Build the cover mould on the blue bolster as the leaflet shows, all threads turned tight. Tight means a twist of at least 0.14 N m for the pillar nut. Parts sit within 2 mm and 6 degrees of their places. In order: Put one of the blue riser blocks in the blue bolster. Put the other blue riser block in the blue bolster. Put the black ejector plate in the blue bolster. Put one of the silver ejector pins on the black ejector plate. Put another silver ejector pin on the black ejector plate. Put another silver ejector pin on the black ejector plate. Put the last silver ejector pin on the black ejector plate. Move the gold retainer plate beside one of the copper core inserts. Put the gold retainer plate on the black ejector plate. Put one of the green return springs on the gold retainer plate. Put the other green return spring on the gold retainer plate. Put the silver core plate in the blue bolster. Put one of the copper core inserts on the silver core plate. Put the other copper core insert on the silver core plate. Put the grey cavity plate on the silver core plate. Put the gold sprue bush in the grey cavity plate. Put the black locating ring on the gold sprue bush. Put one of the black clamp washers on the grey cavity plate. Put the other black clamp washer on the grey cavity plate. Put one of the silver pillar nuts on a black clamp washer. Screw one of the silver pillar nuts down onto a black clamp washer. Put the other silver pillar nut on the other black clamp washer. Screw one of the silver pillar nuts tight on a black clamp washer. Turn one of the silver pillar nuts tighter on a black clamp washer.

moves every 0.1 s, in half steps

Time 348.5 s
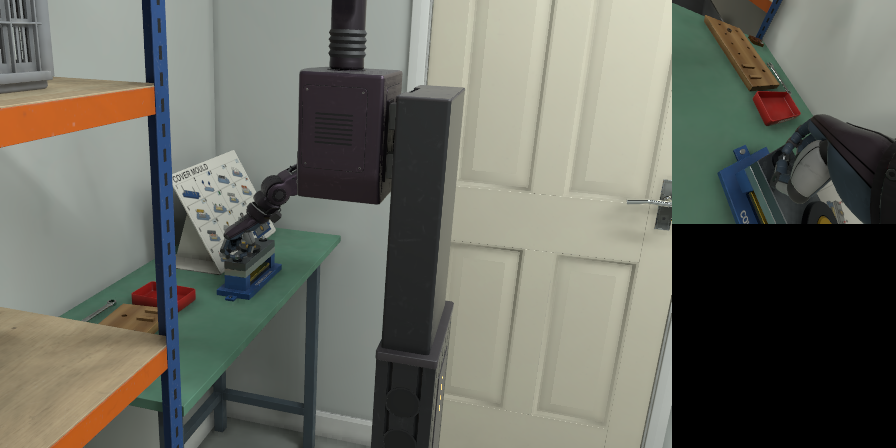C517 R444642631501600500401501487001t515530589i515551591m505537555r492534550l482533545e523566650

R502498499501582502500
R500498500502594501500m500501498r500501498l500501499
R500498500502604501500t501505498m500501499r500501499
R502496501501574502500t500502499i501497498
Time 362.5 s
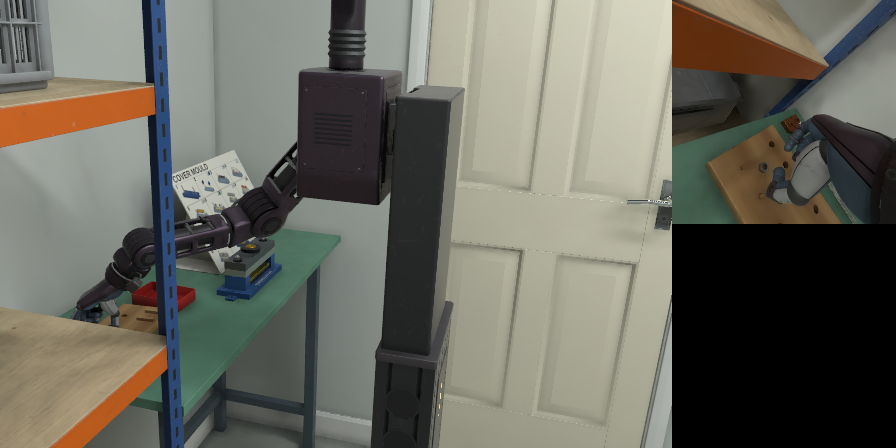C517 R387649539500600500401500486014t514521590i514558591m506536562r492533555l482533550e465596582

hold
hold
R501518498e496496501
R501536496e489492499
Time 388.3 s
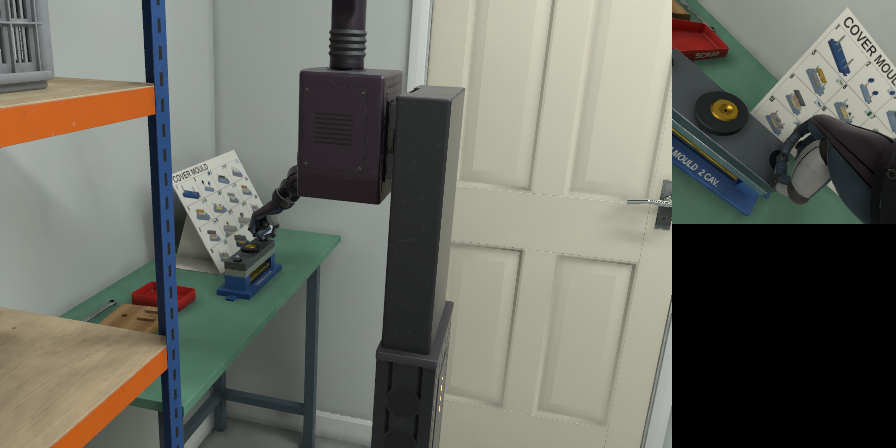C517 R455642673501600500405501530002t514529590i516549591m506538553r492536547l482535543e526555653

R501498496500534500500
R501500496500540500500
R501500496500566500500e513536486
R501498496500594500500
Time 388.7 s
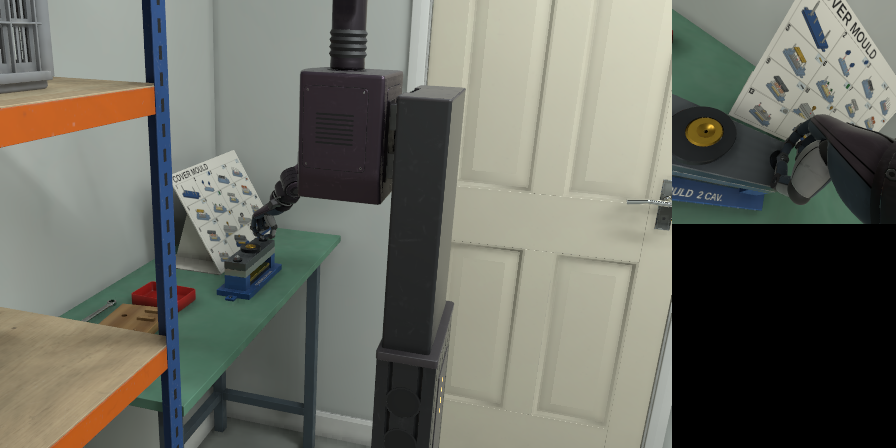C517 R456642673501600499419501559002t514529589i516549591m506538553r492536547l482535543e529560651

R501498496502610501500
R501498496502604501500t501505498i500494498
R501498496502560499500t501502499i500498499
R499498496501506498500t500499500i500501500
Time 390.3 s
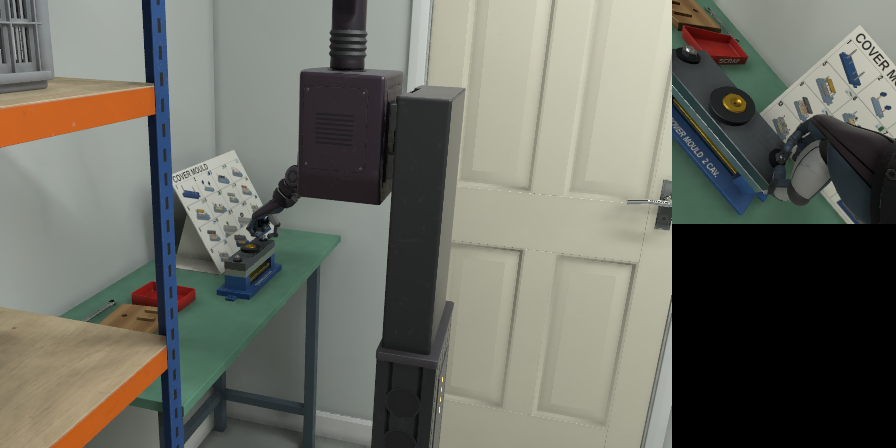C517 R456642673501600500400501505010t514523590i515556591m506536562r492534555l482533549e525555654

R496500495500438500500e498554484
R497498497498428501500t501502500i500498500l500500501
R501500496500418500500t501504500i500496500
R497500497500404500500i500496500
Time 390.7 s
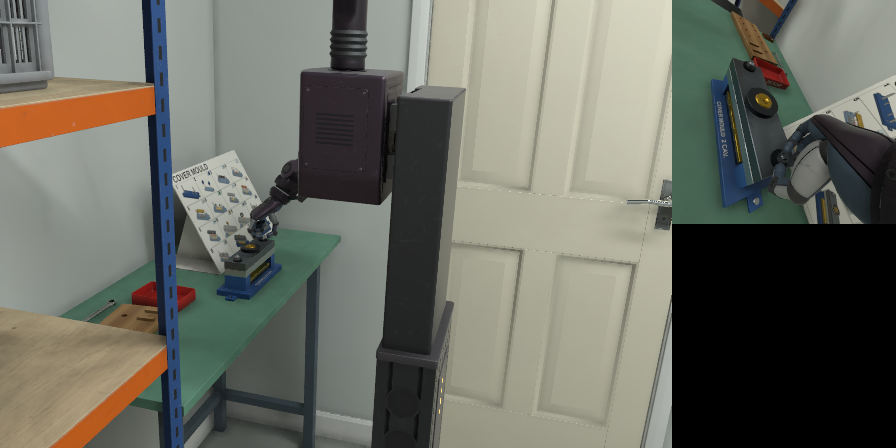C517 R455642673500600500413500450006t515526590i515553591m506536562r492534555l482533550e521566650

R497498497500426500500t500503500i500495500
R498498494499466498500i500501500
Rt500498500i500499500
Rt500501499i500497498m500500499r500500499l500500499
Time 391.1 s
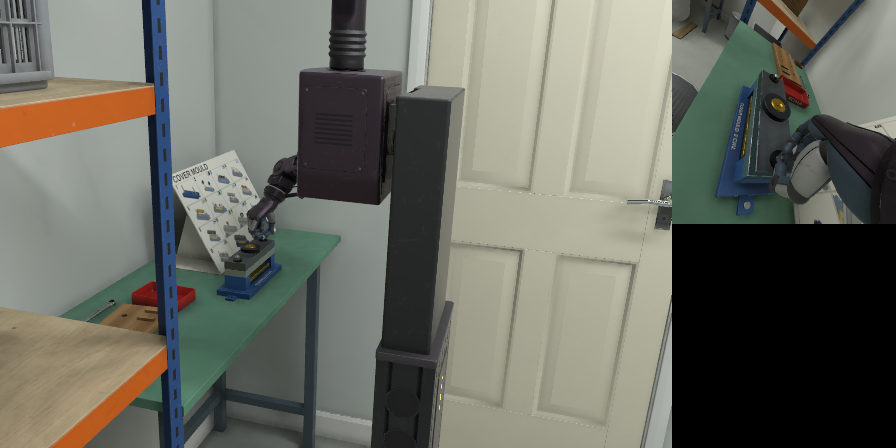C517 R455642673500600500428500430005t514526590i515552592m506536562r492534555l482533550e511570649

R503498497t501504498i501494497m500500497r500500497l501500498
Rt501502499i501496499
R502498499502514499500t500502499m500500497l501500498
R502498499502556499500i500496499m500500497r500500498l500500498
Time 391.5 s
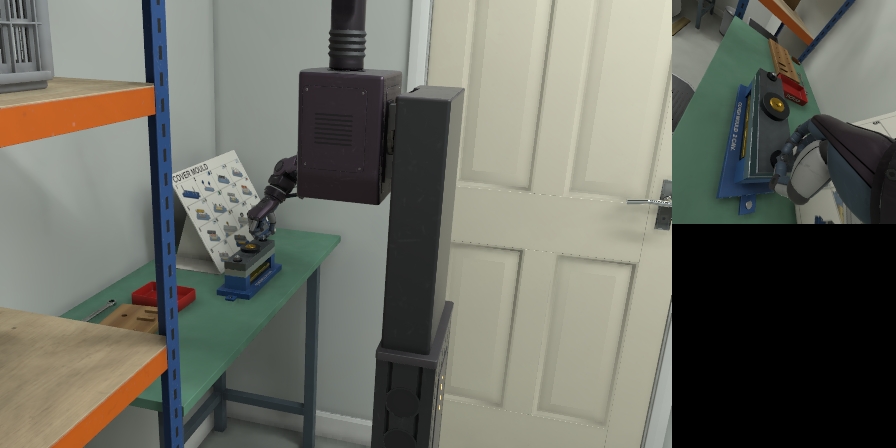C517 R455642673501600500422501438003t515527590i515550591m506536558r492534552l483533547e513570649

R504498499501588502500t500503499i500496498r500500498l500500498
R504498499501586502500t501504499i501495498m500500497r500500498l500500498
R502498499501572502500t501505499r500500498l500500498e531450514
R502500499500564500500t501505498i501493497m500500498r500500498
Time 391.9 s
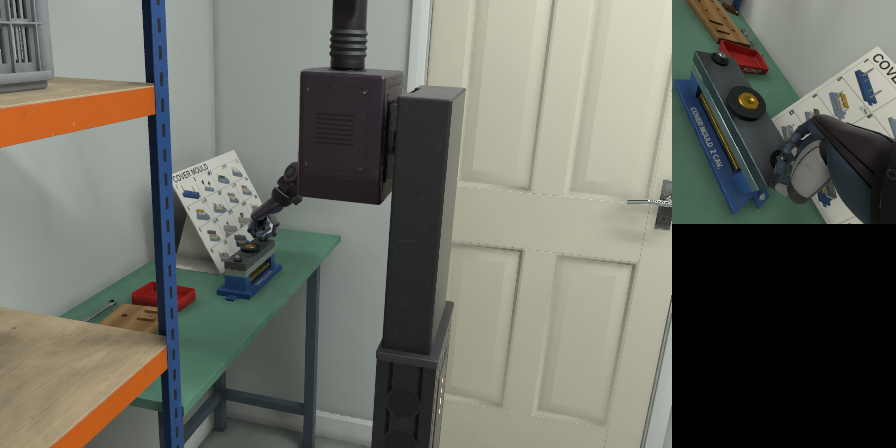C517 R455642673501600500401501487003t515528590i515550591m506536555r492534550l482533545e525561652

R502500499500556500500t501506497i501492496m500501498l500501499
R501498498501544502500r500501499l500501499
R503498495501534502500
R501498496500532500500r499501499l500501499
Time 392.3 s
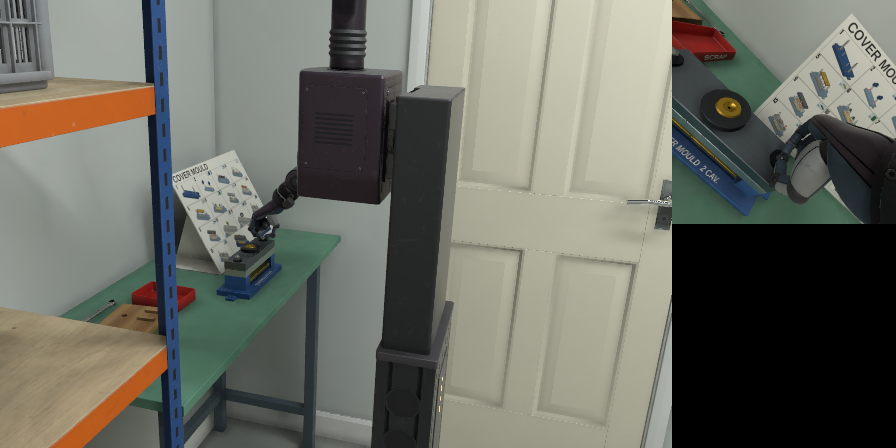C517 R455642673501600500403501524002t515529589i515550591m506537553r492534548l482534544e525554654

R501498496500532500500
R501498496501532502500r500501499
R501498496501534502500
R501500496500558500500e522544481
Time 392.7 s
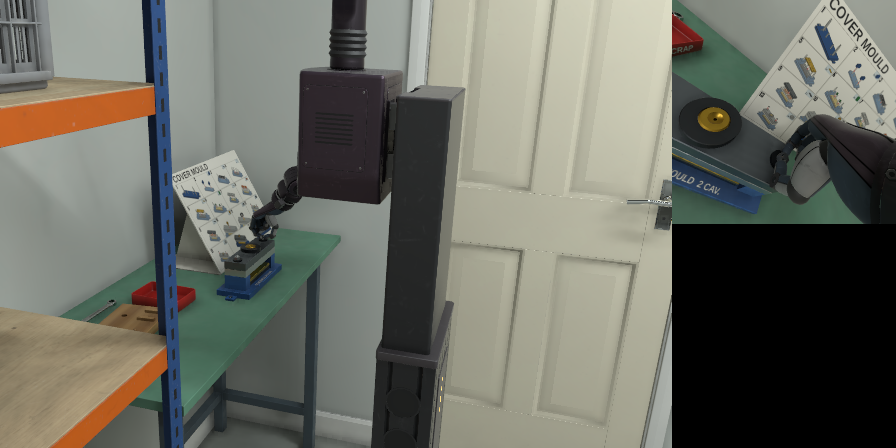C517 R455642673501600500413501549002t515528589i515549591m506537553r492535547l482535543e528557652

R501498496502590499500
R503496497502608499500e499580467
R501498496502608501500i501494497r499501499e474578468
R499498496502570499500t500502499i501497499r500501500
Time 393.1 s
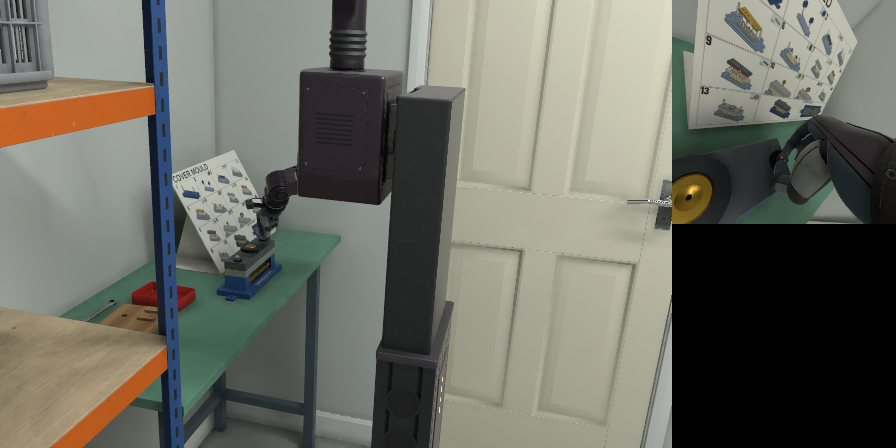C517 R456642673500600500469500595003t515528589i515549591m506537553r492536547l482535543e528572646

R499498496500518500500t500499500i500501500r500499500
R499498498500460500500t500497500i500503500r500499500
R499500498500416500500t500496500i499504500
R499500498500398500500
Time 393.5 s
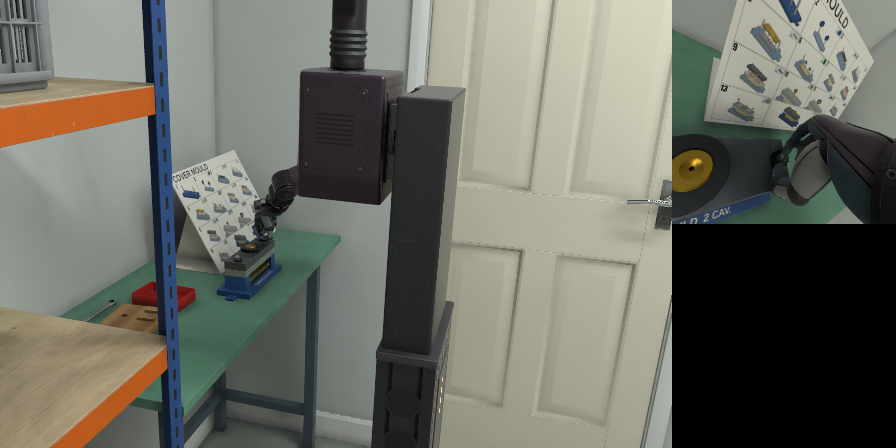C517 R456642673500600500445500584007t515525590i515552591m506537553r492535547l482535543e530568648

R499500496498394499500i500503500m500499503r500500502l500499502
R498498499498418501500i500502500m500499505r500499503l500499503
R498498501501450502500
R499498498500466500500m500500503r500499502l500499503
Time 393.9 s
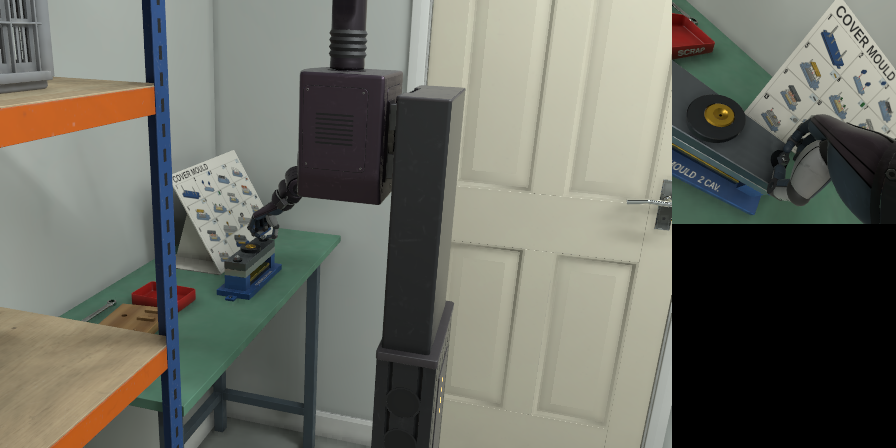C517 R455642673500600500407500538010t515523590i515555591m506536558r492534550l482534546e528556652

R501498498500470500500m500500503r500499502l501499502
R500498500500470500500r500500502l501499502
R499498498500472500500t500500501m500500502r500500502
R499498496500472500500m500500502r500500502l500500501
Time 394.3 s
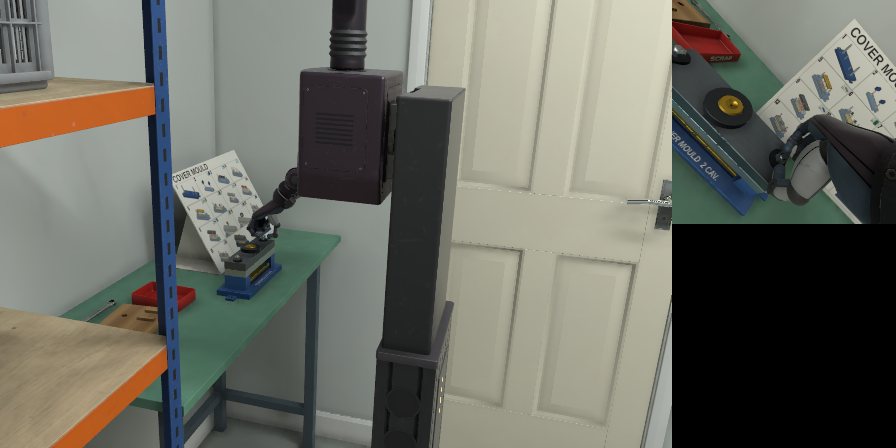C517 R456642673500600501401500514010t515523590i515555591m506536561r492533553l482532548e525554654

R498500494499462498500l500500501
R496498495500444500500r500500502l500500501e502552485
R497498497500432500500l500500501
R499500498500422500500t500505500i500495500
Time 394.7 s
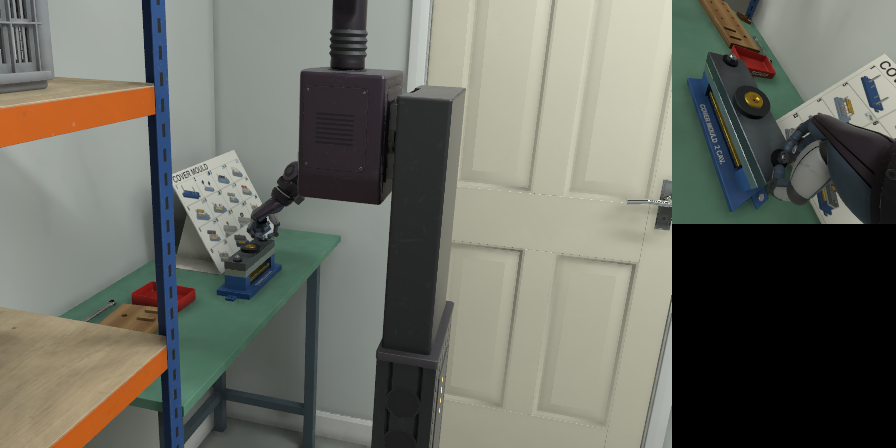C517 R455642673501600500404501471010t515524591i515555591m506536562r492533555l482532550e524562651

R497498497500406500500
R498498494500414500500i501495500
R499498496499456498500i500500499
R501498498499486498500t500499499i500498499
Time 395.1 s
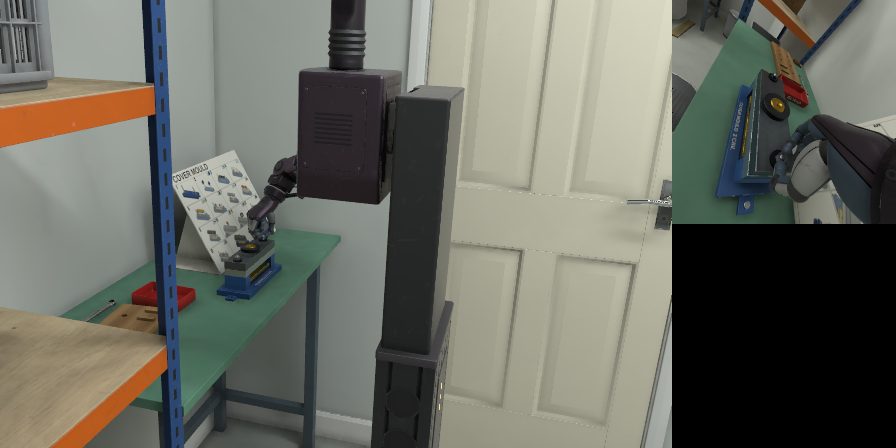C517 R455642673500600500428500431004t515527591i515552591m506536562r492533555l482532550e512570649

Rt501502498i501495498m500500499r500501499l500501499
Rt501505497i502492497m500500497r500500497l501500498
R501500498502522499500i501494497l501500498
R504500499502566499500i501494497m500500497r500500498l501500498
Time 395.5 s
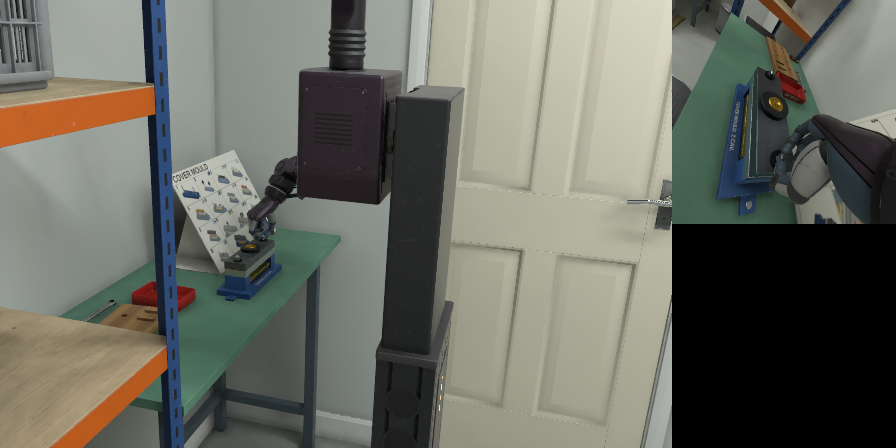C517 R455642673501600501420501441002t515528589i516549591m506536559r492533552l483533548e514570649

R506498498500590500500m500500497r500500498l501500498
R504498499501582502500i501494497r500500498l500500498e554452514
R502498499501570502500m500500497r500500498l500500498
R501500498500564500500t501507497i501491496r500500498l500500498
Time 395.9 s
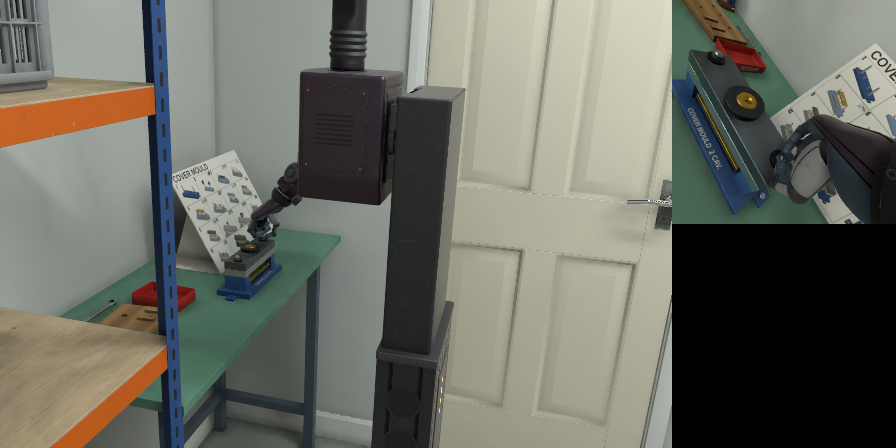C517 R455642673501600500401501490002t515528589i516550591m506536556r492533550l482533546e526560652

R503498497500552500500m500500498r500501498
R503498497501540502500i501492497m500501498l500501499
R503498495501532502500l500501499
R502498493500530500500r499501499
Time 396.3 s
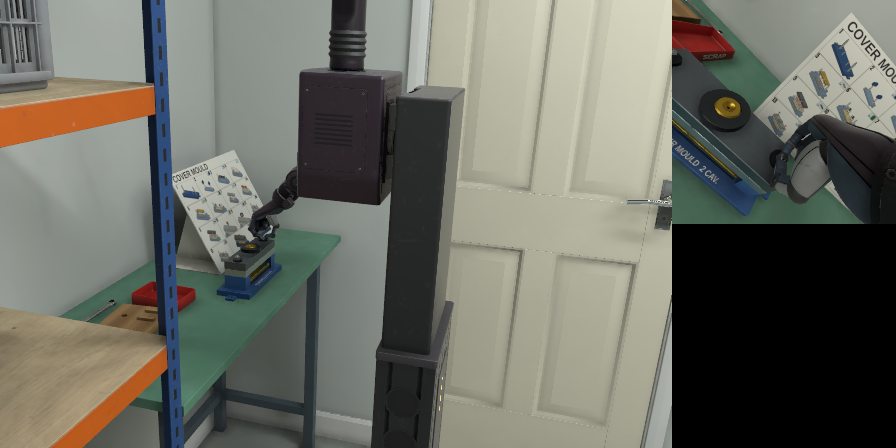C517 R455642673501600500403501525002t515529590i515550591m506537553r492534548l482534544e526554653

R500498494500532500500m500501499l500501499
R501498496500532500500
R501500496500536500500
R501500496500562500500r500501499
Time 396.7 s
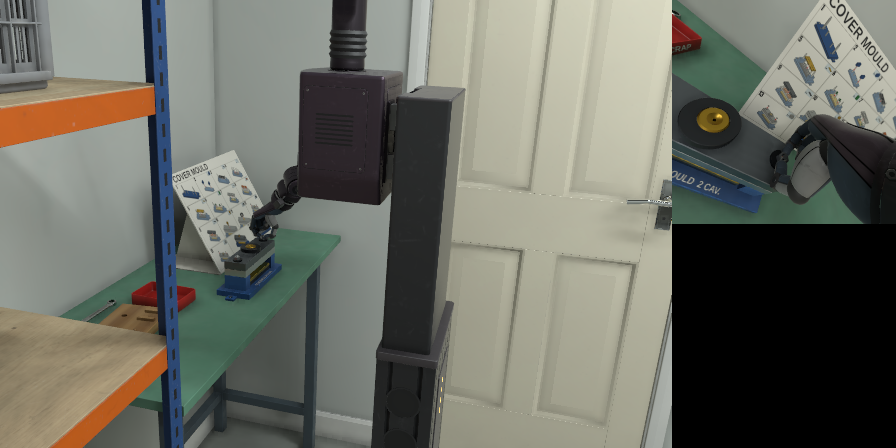C517 R456642673501600500411501545003t515529590i515550592m506538553r491535548l482535543e528557652

R501500496502592501500
R501498498502608501500
R501498496502606501500t501505498i501493497
R499498496502564499500t500502499i500497499e478548479
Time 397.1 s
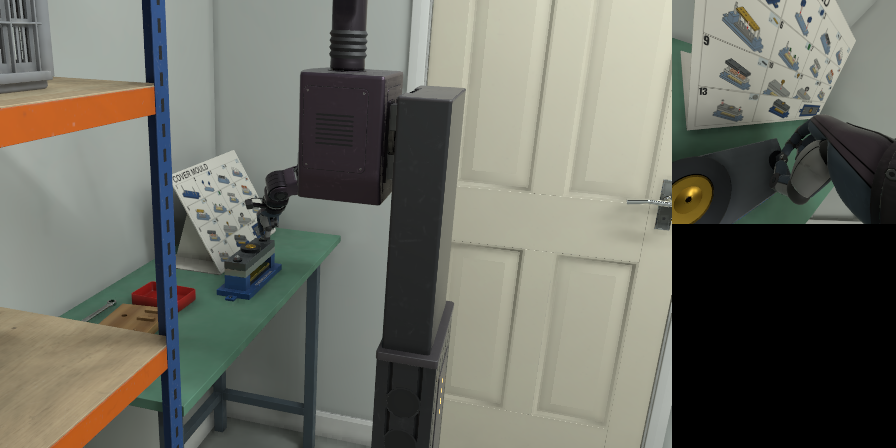C517 R456642673500600500470500595003t515528590i515549592m506538553r491536547l482535543e528573646

R499498496500512500500t500499500i500501500
R499500498499456498500t500497500i500503500
R499500498499414498500t500496500i500505499
R499500498498398499500
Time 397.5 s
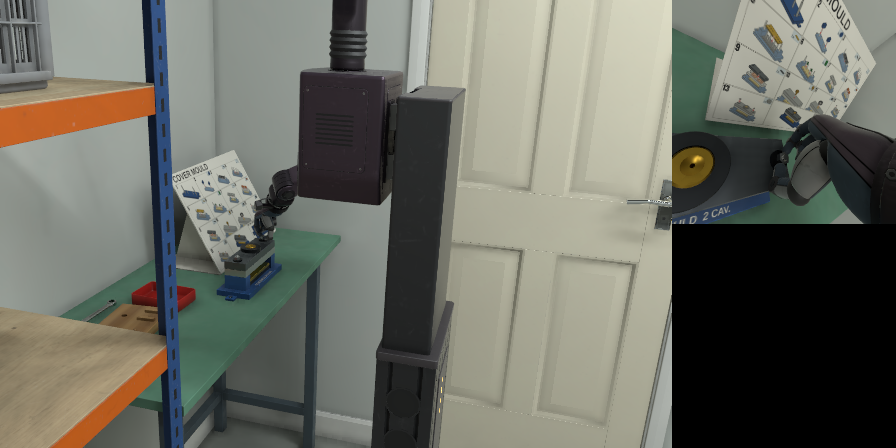C517 R456642673501600500443500582008t514525590i515552592m506538553r491536547l482535543e529567648

R499500496498396499500i499503500m500499503r500500501l500499502
R498498499499422502500m500499505r500497503l501498502
R498496501499450502500r500498505l500499504
R500498500500466500500m500500503
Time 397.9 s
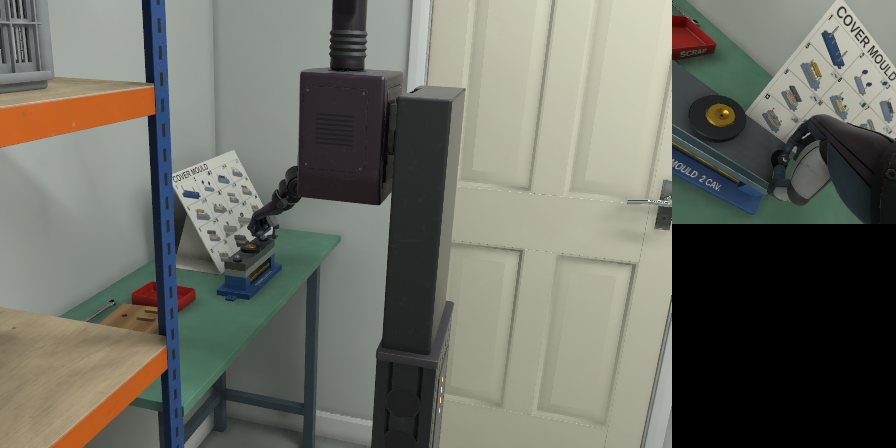C517 R456642673501600500407501537010t514523590i514555591m506537557r492534550l482533545e528556653

R500498500500470500500i500501500m500500502
R499498498500472500500m500499503r500500502l501500501
R499498498500472500500m500499503l501500501
R499498496500470500500r500500502l500500501
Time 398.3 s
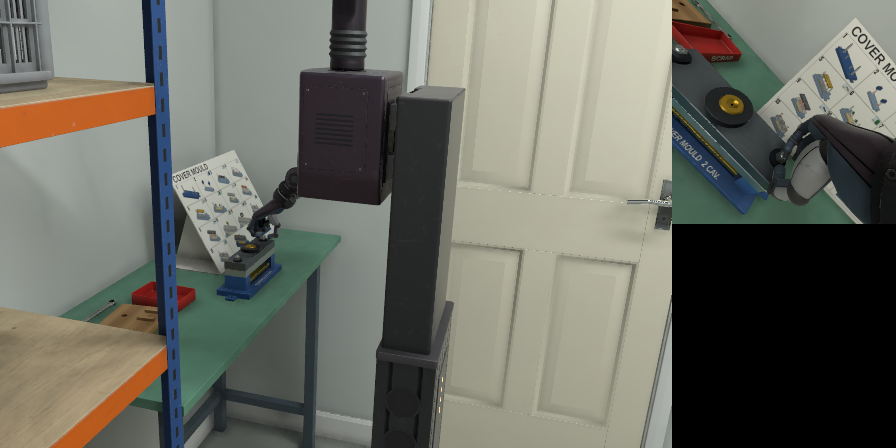C517 R456642673501600500401501513010t514523590i514556591m506536561r492534553l482533548e525554654

R496498495500460500500m499500502r500500502l500500501
R496500495500442500500l500500501e501552483
R496498495500430500500l500500501
R501500498500420500500t500504500i500495500l500500501
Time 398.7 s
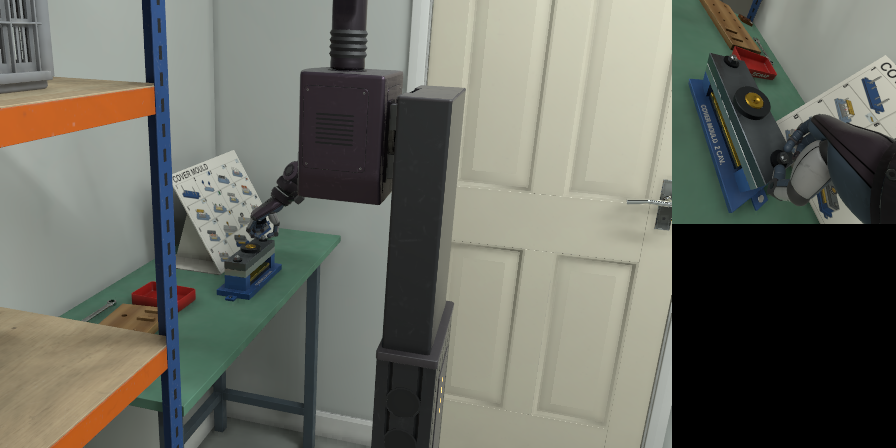C517 R455642673501600500405501469010t514523590i514556591m505536562r492534555l482533549e524563651

R498500499500404500500
R496500495500420500500t500504500i500495500
R498498494500460500500i500500499
Ri500502500
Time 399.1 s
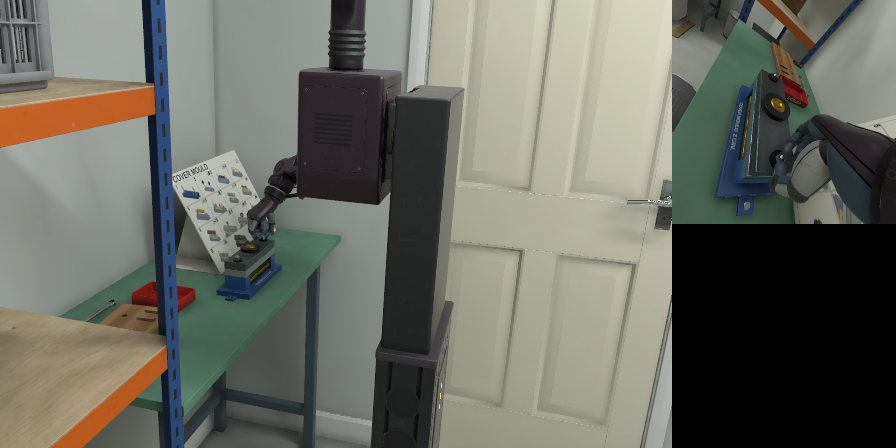C517 R455642673500600500428500431004t514527590i515553591m505536562r492534555l482533550e512570649

Rt500499499i500498499
Rt501501498i501494498m500500498r500500498l501500499
Rt501504498i502491497m501500497l501500498
R499498498502508499500t501502499i501495498r500500497
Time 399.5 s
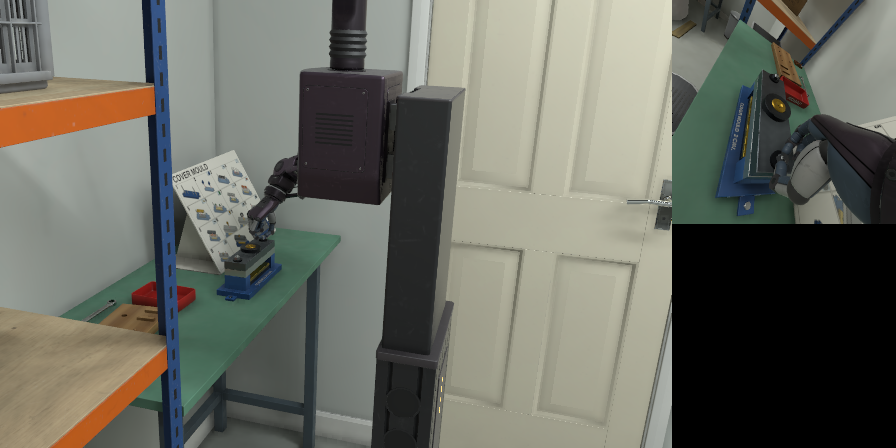C517 R455642673500600500427500431003t515528589i516550591m505536560r492534553l482533548e512570649

R502498499502546499500t500502500m500500497l501500498
R504498501500584500500i500497499r500500498l500500498
R504498499500588500500m500500497r500500498l500500498
R503498497500576500500t500503499i500496499r500500498l500500498e537450514
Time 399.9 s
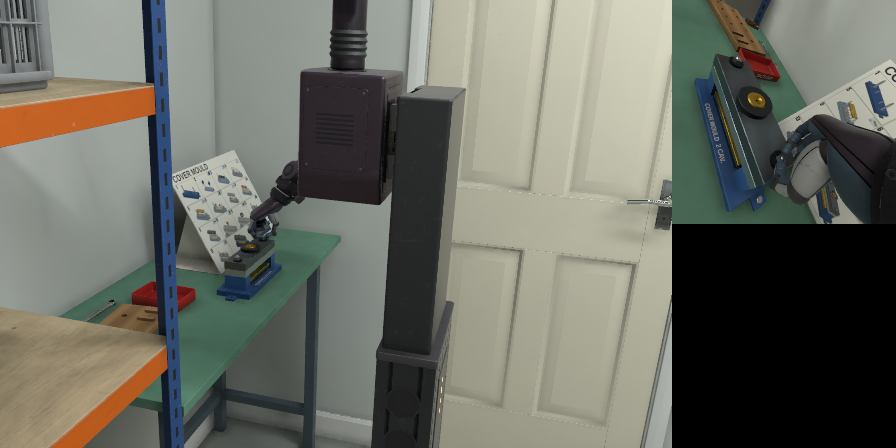C517 R455642673501600500402501479003t514528590i515550591m505536556r492533551l482533546e524565650

R502500499500566500500t501504498i501494497m500500497r500500498
R502500499501556502500i501493497r500501498l500501498
R503498497501544502500t501505498i501493497m500501498
R503498497500534500500t500506498i501493497r500501499
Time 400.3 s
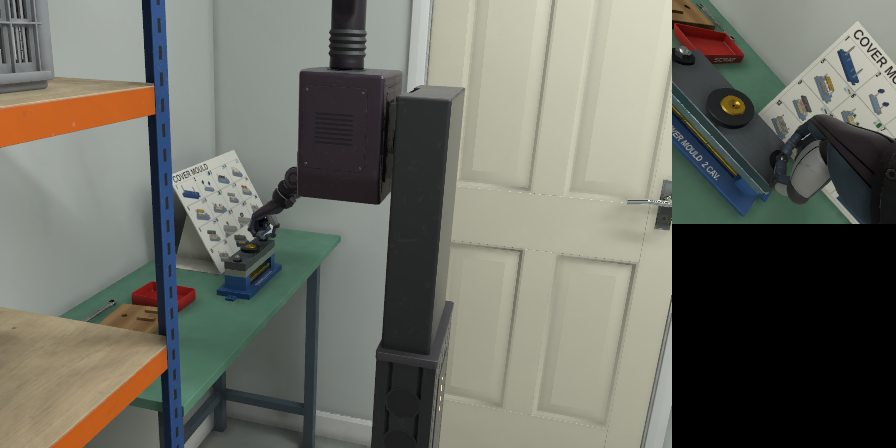C517 R455642673501600500401501514002t515528589i515550591m505537554r492534549l482534544e526555653

R501498496500532500500m500501499r500501499l500501499
R500498494500532500500
R501498496501532502500t501507497i502491496
R501498498501532502500r499501499
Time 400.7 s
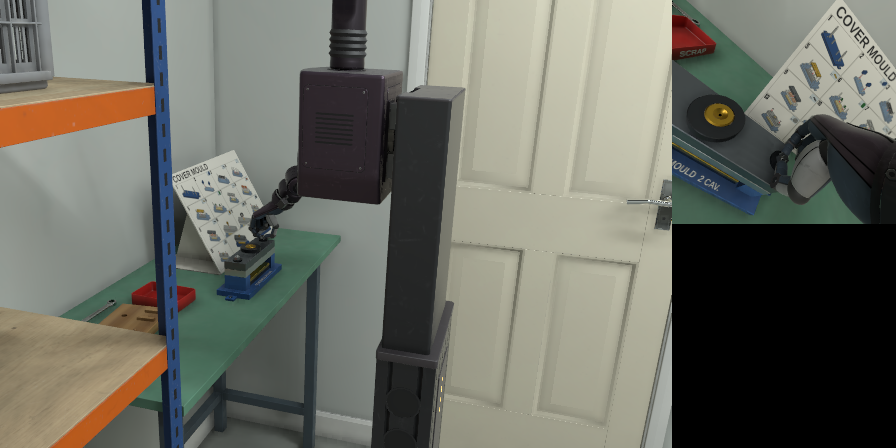C517 R455642673501600500407501537002t514529590i515550592m505538553r492535548l482535543e527556653

R501500496500550500500
R501500496500582500500
R501498498502604499500
R501498496502610499500
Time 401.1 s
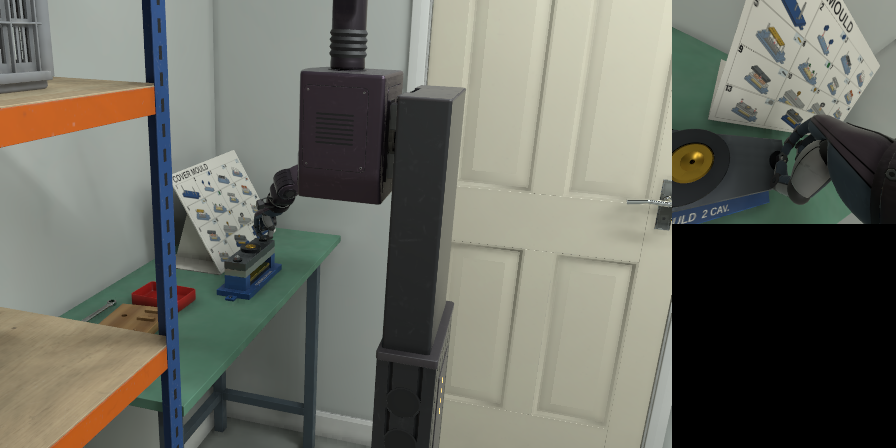C517 R456642673501600499449501586002t514528590i516549592m505538553r491536547l482535543e530567648

R501498496502584501500t500504499i500495498e474562474
R499498496502534499500t499500500i500500499
R499500498499478498500t500498500i500502500
R500500500500428500500t500496500i500504500
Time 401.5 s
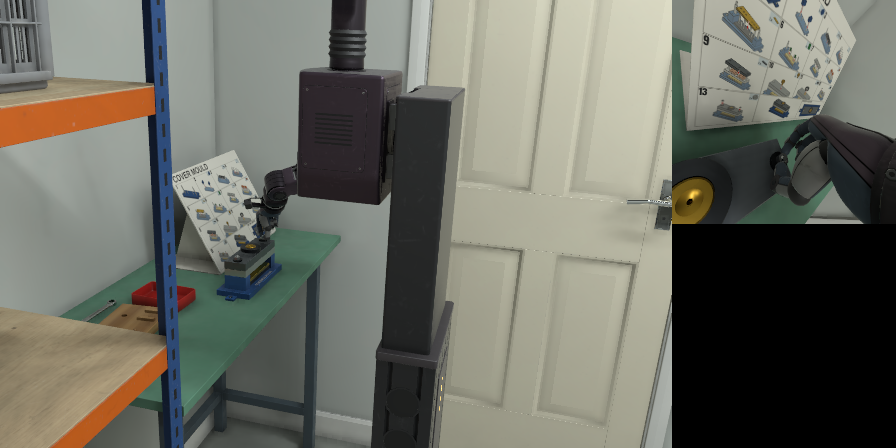C517 R456642673501600500465500594004t514527590i516550592m505538553r491536547l482535543e527573646

R499500498500402500500t500496500i500504500
R499500496498396499500
R499500498498408499500t500499500i500503500m500500501r500500501l500500501
R498498501499440502500
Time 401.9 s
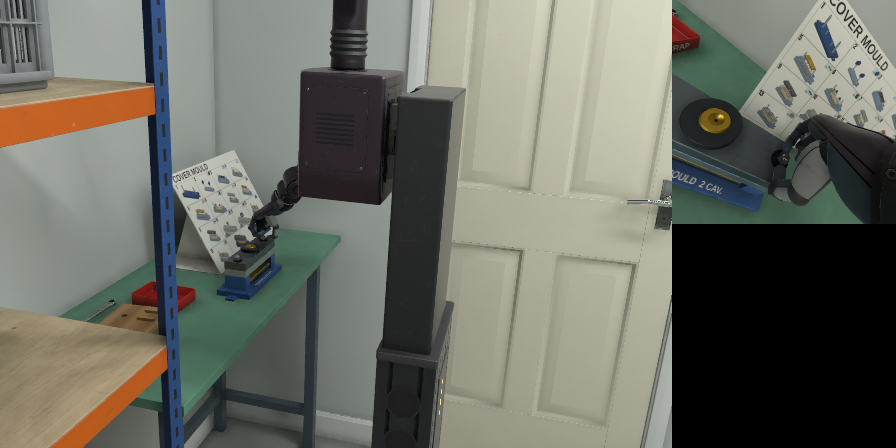C517 R456642672501600500412501547010t514523590i516554591m505538553r491536547l482535543e529558652

R498498501501462502500i500503500
R499498498500470500500m500500501r500499501
R501498498500472500500i499500500m500499504r500500501l500500501
R501498498500472500500m500499506r501498503l501498503
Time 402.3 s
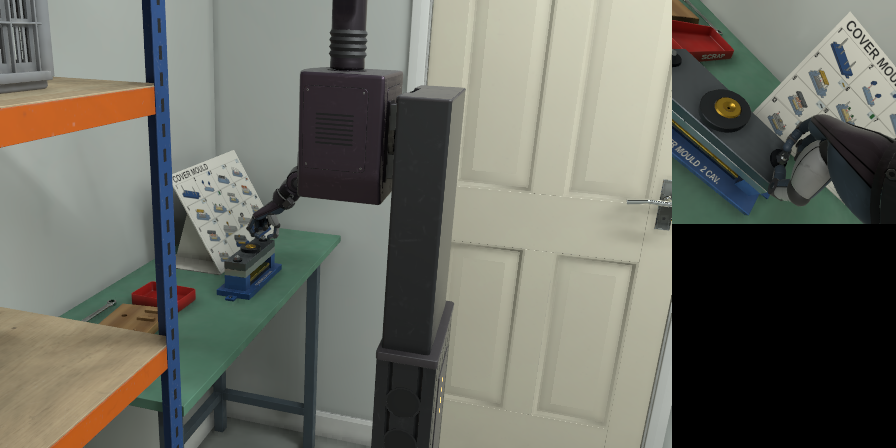C517 R456642673500600500402500521011t514524590i515557592m505537557r491535549l481535544e525554654

R499498498500470500500i499499500m500499506r500499505l501499503
R496498495500466500500m500500504
R494500493500450500500r500500503l501499503e503546487
R496498495500434500500e493560483
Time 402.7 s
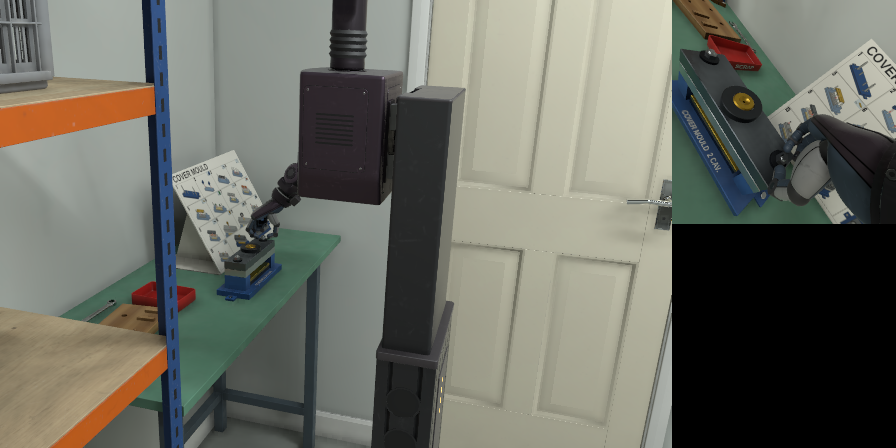C517 R455642673501600500400501495010t514523590i515556592m505536561r491534554l482534548e525558652

R501498498500426500500t501504500i500495500m500500501r500500502l500499502
R499500498500410500500
R497500497500408500500i500495500l500500501
R496498495499442498500t500502500i500500499
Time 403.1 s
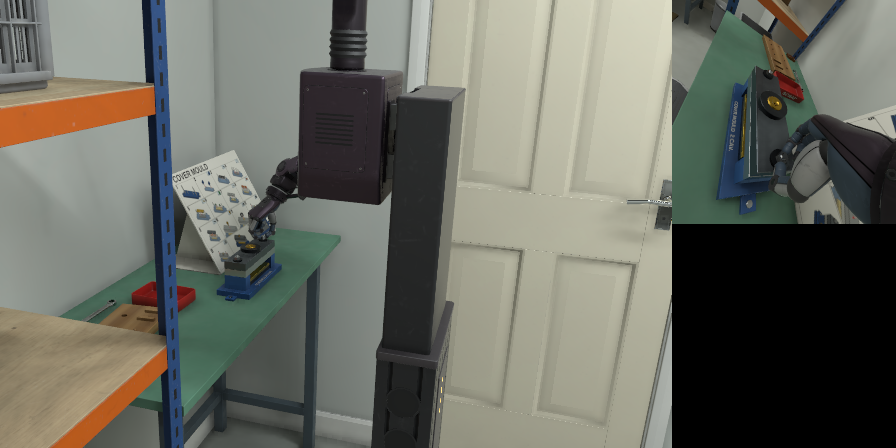C517 R454642673500600500425500433005t515527590i515552592m505536562r492534556l482533550e515570649

R501498496499480498500
Rt500498500i500498499
Rt500501499i501494499m500500499r500500499l500500499
Rt501504497i502492497m500500497r500500497l501500498
